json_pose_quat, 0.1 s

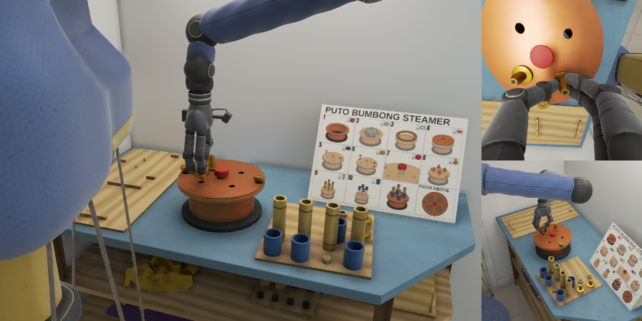R 556 -227 161, -3 1 -100, -99 16 3, 12, tips 0 -16 175, 15 14 175, -15 24 179. Base. Camera -616 -450 696, 91 9 -40, 10 -100 0
{"arm": {"position": [0.556, -0.227, 0.161], "rotation": [0.009, 0.647, -0.763, -0.014], "gripper": 0.012, "thumb": [0.000, -0.016, 0.175], "index": [0.015, 0.014, 0.175], "middle": [-0.015, 0.024, 0.179]}, "base": [0.000, 0.000, 0.000]}

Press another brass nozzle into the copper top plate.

{"arm": {"position": [0.557, -0.229, 0.158], "rotation": [0.014, 0.646, -0.763, -0.026], "gripper": 0.000, "thumb": [0.000, 0.008, 0.163], "index": [0.015, 0.000, 0.170], "middle": [-0.015, -0.002, 0.169]}}
